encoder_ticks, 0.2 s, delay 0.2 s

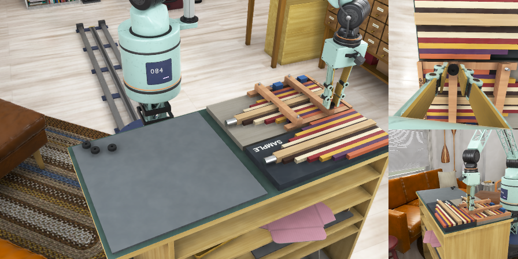R joints -34 48 88 0 44 36, 758 482 96, 0 0 -100, -5 -100 0, 28. Torso joints 100. Camera 1735 -456 927, -74 29 -61, 37 93 0
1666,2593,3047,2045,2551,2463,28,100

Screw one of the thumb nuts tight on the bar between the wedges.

1665,2592,3049,2044,2551,2888,20,100
